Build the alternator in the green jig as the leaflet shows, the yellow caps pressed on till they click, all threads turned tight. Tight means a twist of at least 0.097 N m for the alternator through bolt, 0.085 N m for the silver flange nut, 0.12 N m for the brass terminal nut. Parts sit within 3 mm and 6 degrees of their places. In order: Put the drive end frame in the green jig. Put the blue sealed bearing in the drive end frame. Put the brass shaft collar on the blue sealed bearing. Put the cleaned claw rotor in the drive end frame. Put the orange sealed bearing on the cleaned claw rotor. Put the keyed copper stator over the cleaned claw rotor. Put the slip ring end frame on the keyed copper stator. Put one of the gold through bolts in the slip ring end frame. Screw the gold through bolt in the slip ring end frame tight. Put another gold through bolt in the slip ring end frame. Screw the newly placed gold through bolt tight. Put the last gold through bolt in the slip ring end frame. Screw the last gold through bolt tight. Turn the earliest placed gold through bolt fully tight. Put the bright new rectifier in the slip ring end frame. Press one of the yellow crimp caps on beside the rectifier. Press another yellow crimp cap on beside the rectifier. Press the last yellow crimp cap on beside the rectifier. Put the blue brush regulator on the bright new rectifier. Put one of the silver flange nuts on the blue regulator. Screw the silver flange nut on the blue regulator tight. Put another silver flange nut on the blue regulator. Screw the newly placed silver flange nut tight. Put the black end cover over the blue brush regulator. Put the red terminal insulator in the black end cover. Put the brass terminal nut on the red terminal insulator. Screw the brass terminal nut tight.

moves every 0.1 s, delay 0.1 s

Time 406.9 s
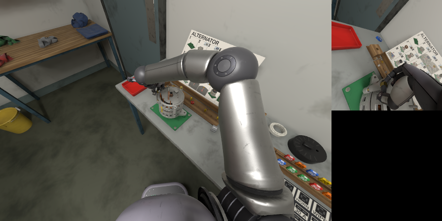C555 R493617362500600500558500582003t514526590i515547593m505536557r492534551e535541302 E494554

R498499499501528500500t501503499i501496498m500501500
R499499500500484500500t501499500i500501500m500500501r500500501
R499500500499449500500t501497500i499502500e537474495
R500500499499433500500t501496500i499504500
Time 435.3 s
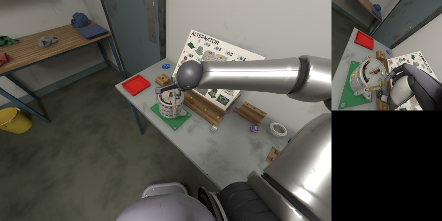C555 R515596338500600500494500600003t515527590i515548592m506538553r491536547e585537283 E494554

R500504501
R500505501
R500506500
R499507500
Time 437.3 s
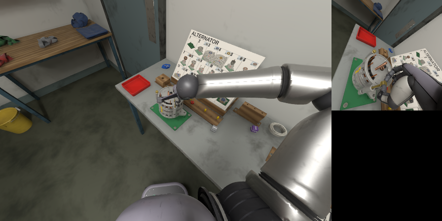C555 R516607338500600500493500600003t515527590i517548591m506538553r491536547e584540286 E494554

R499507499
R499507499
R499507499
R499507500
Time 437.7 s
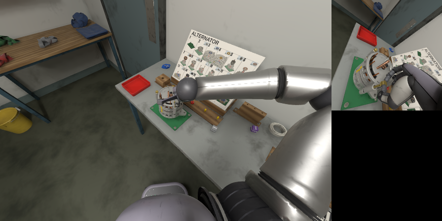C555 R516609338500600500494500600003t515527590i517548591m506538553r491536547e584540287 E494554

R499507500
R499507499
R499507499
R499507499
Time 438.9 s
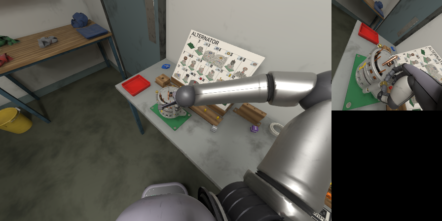C555 R516617338500600500493500600004t514527590i517548591m506538553r491536547e583544290 E494554

hold
Rt502507498i500493497
hold
R499498499
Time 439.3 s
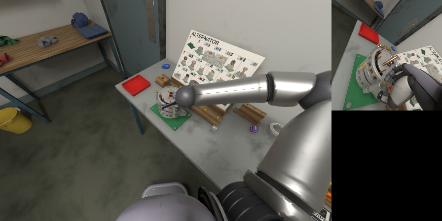C555 R516617338500600500493500600004t514527590i517548591m506538553r491536547e583544289 E494554

hold
R499498499500507500500
R499499498500525500500
R498499498500543500500
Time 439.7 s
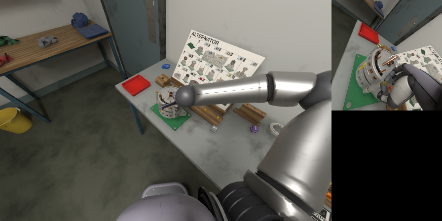C555 R516617338500600500495500600004t515527590i516548591m506538553r491536547e583544290 E494554

R498499498500555500500
R497499498501560500500e450494523
R497499498501561500500
R497499498501562499500
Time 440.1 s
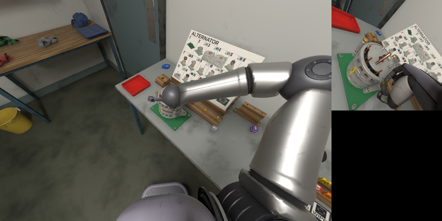C555 R516617338500600500545501589004t515527590i516548591m506538553r491536547e571540295 E494554

R497499499500561499500e458508518
R496499499500561500500
R496500499500561500500e462505510
R496500499500554500500e462497504
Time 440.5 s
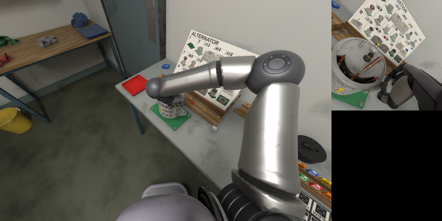C555 R516617338500600500592500540003t515527590i516549591m506538553r491536547e557542301 E494554

R496499500500537500500e472494500
R496499500
hold
hold
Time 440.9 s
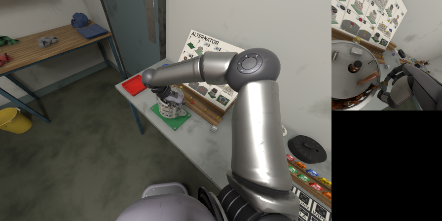C555 R516617338501600500600499493003t515528590i515550592m506538553r491536547e547541302 E494554

hold
R498499499500500500500
hold
hold
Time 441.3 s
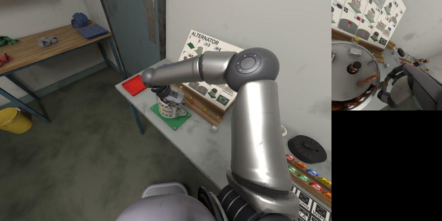C555 R515617338501600500600500492003t515528590i515549592m506538553r491536547e547541302 E494554

hold
Rt500505498
Rt500502499i500496498
Rt500499500i500501500
Rt500498500i500502500
Rt500497500i500503500
Rt500496500i500503500
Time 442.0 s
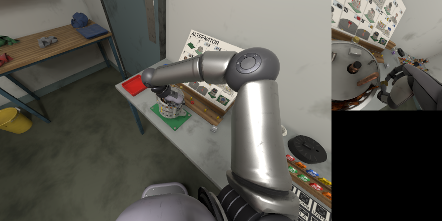C555 R515617337500600500600500492005t515527590i515552592m506538553r491536547e547541302 E494554

Rt500498500
hold
Ri500501500m500499503r500499503
R500500500500488500500m500499506r500499504
R499499500500468500500m500499506r500499504e512491494
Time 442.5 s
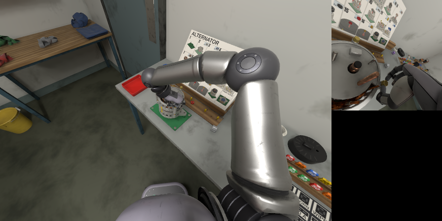C555 R515617337500600500600500492009t515524590i515554592m506538554r491536548e547541302 E494554

R499499500500450500500m500500505r501499505
R499498499500440500500i499500500m500500504e529485487
R500499499500437500500r500499504
R500499499500436500500t500501500i500499500r500500502e541491483
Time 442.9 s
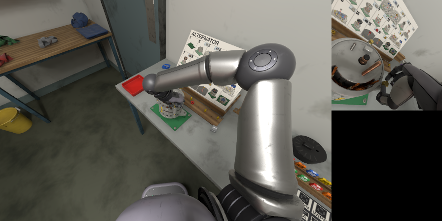C555 R515617338500600500594500535009t515524590i515554592m506537561r492534553e552537299 E494554

R499499499500448500500t500505500i501495500
R499499498500468500500
Ri501495500
R498500499500496500500t500498500i500499499
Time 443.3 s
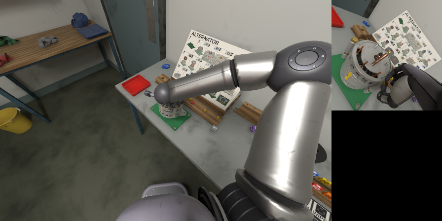C555 R515617338500600500557500582004t515527590i515551592m506536562r492534555e563535295 E494554

Rt500502498i501495497m500500499r500500499
Rt501507496i502490494m500500497r500500497
Rt501511494i502487493
Rm500500497
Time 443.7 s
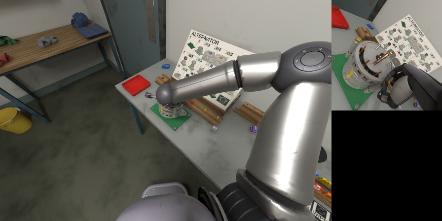C555 R515617338500600500554500584002t515528589i516550591m506537561r492534554e564535294 E494554

R498499499500514500500t501511495i501487493m500500497r500500498
R498499499500536500500r500500498e475503511
R498499499500556500500m500500497r500500498
R498500498500567500500t502511494r500500498e460513518
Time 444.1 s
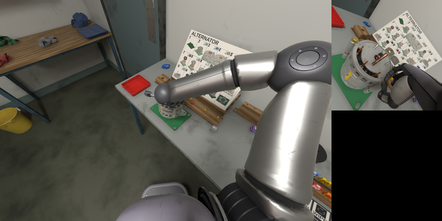C555 R515617338499600500564500577002t514528590i517549592m506537557r492534551e561535296 E494554

R498500498501570499500
R498500498500571499500m500500498r500500498e463513512
R498500498500544499500t501505498i500494497m500500499r500500499e471501503
R498500498500501500500t499500500i500500501m500500501r500500501
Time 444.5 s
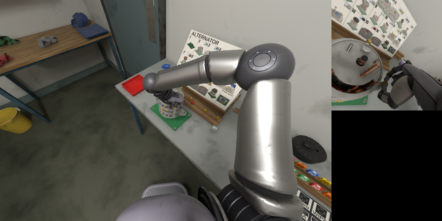C555 R516617338500600500599500512002t515528590i517549592m506537555r492534549e549538300 E494554

R498500499500460500500t500498500i500502500e508482488
R499499499500437500500t499496500i500503500m500500501
R499499499500429500500t500496500i500503499e535483483
R499499499500427500500t500499500m500500502r500500502
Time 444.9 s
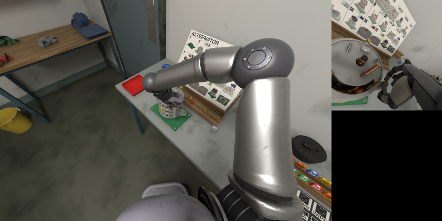C555 R516617338500600500596500528005t514527590i517552592m506537556r492534550e548534298 E494554

R499499498500441500500t501504501i498499500m500500507r500500505
R499499498501463500500i498500500
hold
Rt500499499i500499499
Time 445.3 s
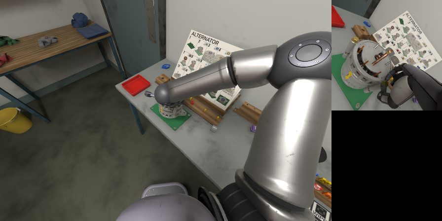C555 R515617338500600500556500583004t515528591i515553592m506536561r492534554e560531293 E494554

Rt500502498i501495498m500500499
Rt501507496i502490496m500500497r500500497
Rt501511494i502488493
Ri501489494m500500497
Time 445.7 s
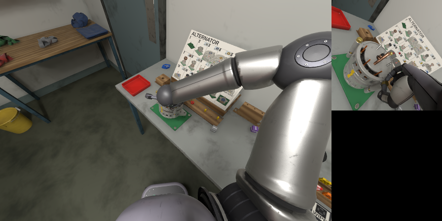C555 R515617338500600501552500585002t515529590i516551591m506537561r492534555e561530292 E494554

R499499499500514499500t501511495m500500497r500500498e491503505
R500499499500536500500i502488494r500500498
R500499499500557500500m500500497r500500498e464510516
R499499499500568500500t501511494r500500498
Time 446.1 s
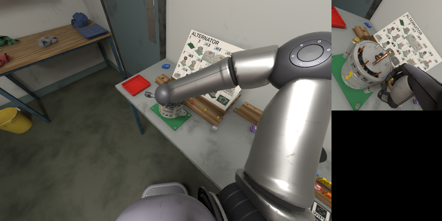C555 R515617338500600500563500578002t515529590i515551591m506537558r492534551e558531293 E494554

R499500498500572500500e464518518
R499500498500572500500m500500498r500500498
R498500498500544500500t500505497i501495497m500500499r500500499
R499500498500500500500t500499500i499500500m500500501r500500501
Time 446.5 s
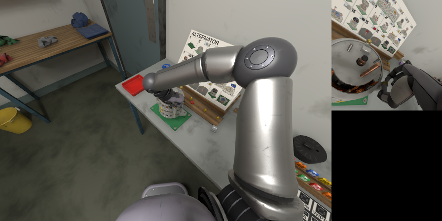C555 R516617338500600500599500511002t515529590i515550592m506537555r492534549e546536299 E494554

R499499498500459500500t500498500i500502500
R500499498500436500500t500496500i500503500m500500501e525479484
R499499499500429500500i500503500
R499499499500427500500i500499500m500500502r500500502e543486482
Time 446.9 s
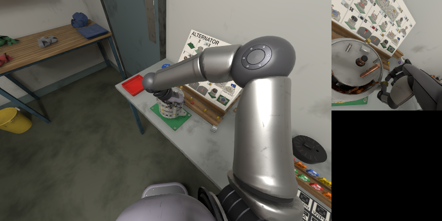C555 R516617338500600500596500528005t515527590i515553592m506537556r492534550e547533297 E494554

R499499499500441500500t499504501i500495500m499500506r500500505
R499499498500463499500
Rt500504501i501495500
Rt501500499i501497498
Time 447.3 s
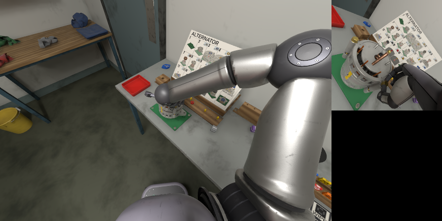C555 R515617338500600500556500583003t514528591i515551592m505536561r492534554e559530292 E494554

R498500499500499500500t501504496i502492495m500500499r500500499
Rt501509494i502488493m500500497r500500497
R498499499500514501500t501511494i502488493
R498499499500537500500t501511495i502487493m500500497e476505510
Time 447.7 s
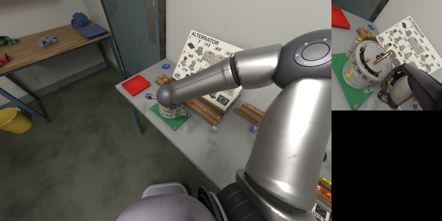C555 R516617338500600500552500585002t515528589i515550591m505536561r492534554e560529292 E494554

R498499499500557500500m500500497r500500498
R498499499501568500500r500500498e461515518
R497500499501572500500t502512494m501500497r500500498
R498500499500573500500t502511494r500500498
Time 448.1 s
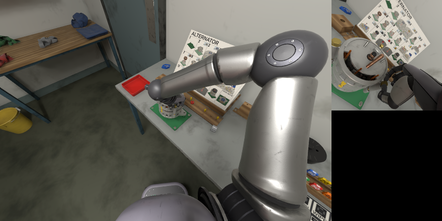C555 R516617338500600500586500551002t514528590i518549592m505537557r492534551e551531296 E494554

R498500499500545500500t501506498i499494497m500500499r500500499
R498500499500502500500t500499500i499500500m499500502r500500501
R499500499500461500500t500498500i500502500m499500502e511486490
R499499499500438500500t501496500i501503500
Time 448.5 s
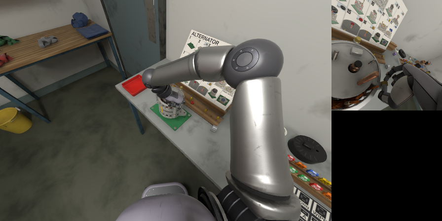C555 R516617337500600500600500497002t514528590i517550592m505536555r492534550e543535299 E494554

R499499499500429499500t500496500i501503500e534482483
R499499499500427499500
R499499499500441499500t500499501i499503500m500500502r500500502
R499499499500463500500i498502500m500500503r500500503
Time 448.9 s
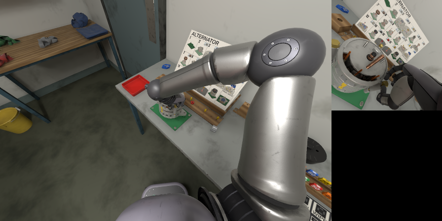C555 R516617338500600500577500564008t514524590i518553592m505537557r492534551e552530294 E494554

Ri497501499m500500504r500500503
Rr500500503
Rm501500502
Ri499500500
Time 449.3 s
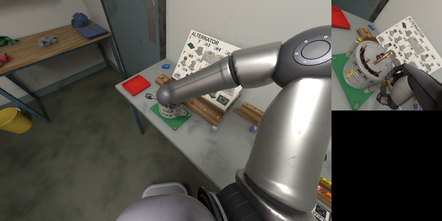C555 R515617338500600500552500585009t514524591i516555592m505536561r492534554e558528291 E494554

Rm500500501
hold
R500500499
hold
R501500499
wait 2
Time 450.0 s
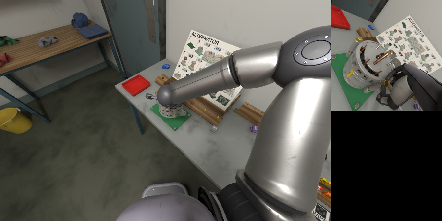C555 R516617338500600500553500585009t514524591i515555591m505536562r492534555e558528291 E494554

hold
R499499500500492499500e508502499
R499498501500486499500t500504499i500496500
R499498501500486500500t500505499i500495500
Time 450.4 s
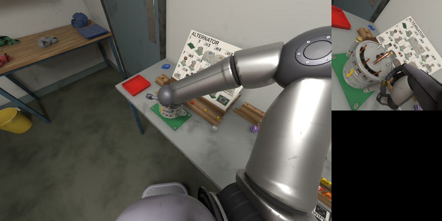C555 R516617338500600500549500587009t514524591i515555591m505536562r492534555e559528291 E494554

R500498500500491500500t500504500
Rt501498500i501495500
Ri500495500
Ri500499500
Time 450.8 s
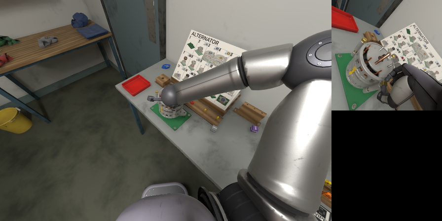C555 R516617338500600500540500592005t515526591i515550592m505536562r492534555e562528290 E494554

Rt500505498i501496497m500500499r500500499
Rt501510495i502492494m500500497r500500497
R499500499500503500500t501513494i502489493
R499500499500519500500m500500497
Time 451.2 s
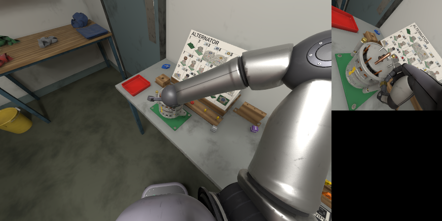C555 R516617338500600500540500592003t515527590i516548591m505536560r492534554e562528290 E494554

R498499499500537500500t501512495i501488493m500500497r500500498
R498499500500552500500r500500498e462505515
R498500500500559500500m500500497r500500498
R498500499501560500500t502512494r500500498e465514517
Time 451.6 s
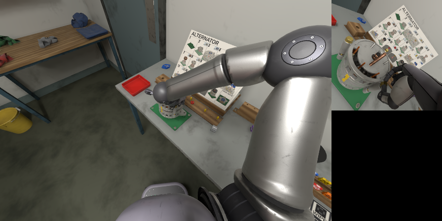C555 R516617338500600500572500569002t514527590i517548592m505536557r492534551e555529292 E494554

R499500499501561499500
R499500499500561499500t503512494m500500498r500500498e474520516
R498500499500554500500t502509496i501490495
R499500500500520500500t501503499i500497499m500501500r500501500
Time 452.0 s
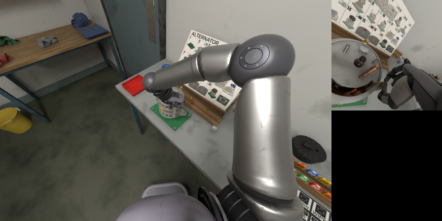C555 R516617338500600500600500509002t514527590i516548592m505536554r492534549e545533297 E494554

R499500500500479500500t500499500i500501500m500500501r500500501e507494495
R499500500500447500500t500497500i500502500
R500500500500432500500t500496500i500504500e532482484
R500499499500428500500t500496500
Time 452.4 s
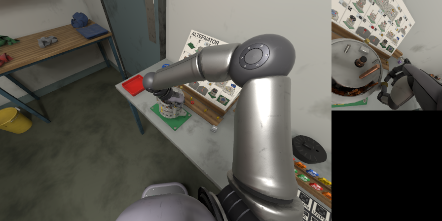C555 R516617338500600500596500527005t514526590i516550592m505537555r492534550e545533297 E494554

R500499499500431500500t501504500i500495499m500500507r500500506e544488482
R499499498500450499500t501504500
R498499498500472499500
Rt500499500i500499500
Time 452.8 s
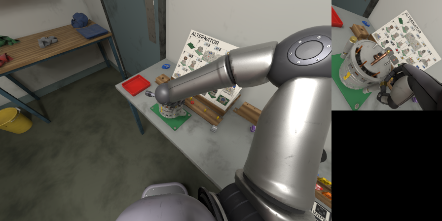C555 R516617338500600500557500582004t514526591i516549592m505536561r492534555e557528292 E494554

R498499499500497500500t500504498i501495497r500500499
Rt501509496i502490494m500500497r500500497
R499499499500504500500t501512494i502487491
R499499499500523500500
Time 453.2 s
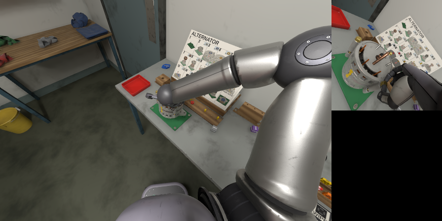C555 R516617338501600500552500585003t515527590i517548592m505536560r492534554e559528291 E494554

R499500500500545500500t501512494i501486491m500500497r500500498e470507513
R498500500501562500500r500500498
R498500499501570500500m500500497r500500498e463518519
R498500499501573500500m500500497r500500498
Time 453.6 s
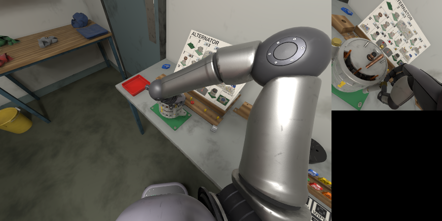C555 R516617338500600500585500552003t514527590i516548592m505536557r492534551e552530294 E494554

R498500499500566500500t502509496i501489494m500500498e476522517
R498500500500528500500t501503499i501496498m500500501r500500501
R499500500500484500500t500499500i499501500e506496497
R500500501500449500500t500497500i497503500
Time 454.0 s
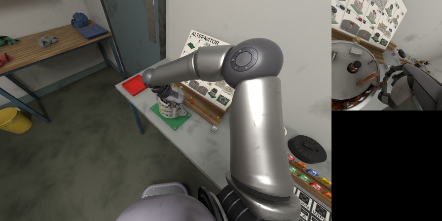C555 R516617338500600500600500496002t513527590i519548592m505536556r492534550e543535299 E494554

R500499500500433500500t501496500i499504500e531482484
R500499499500428499500t500496500i499504499
R499499499500431499500t501504500i499495499m500500506r500500504e544488483
R499499498500450499500t501504501i499495500
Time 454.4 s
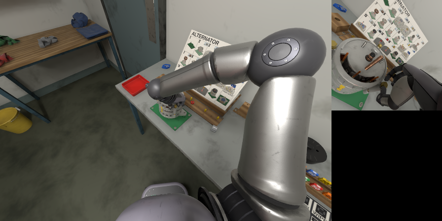C555 R516617338500600500578499562009t514523590i516552592m505536557r492534551e551530294 E494554

R498499498500472500500i500495500
Rt500501499i500498498
Rt500505496i501493495m500500499r500500499
Rt501510494i502488492m500500497r500500497
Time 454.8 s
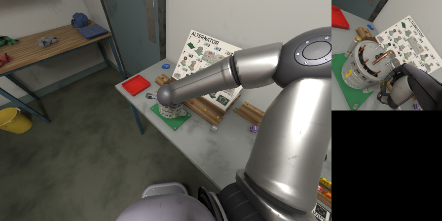C555 R516617338500600500553500585004t514526591i515549592m505536562r492534555e559528291 E494554

R499499499500504500500t502511495i503487492
R499499500500523500500t501511495i502486492m500500497
R499499500500545500500t502512495m500500497r500500498
R499499499500562500500t501512495r500500498e461511517
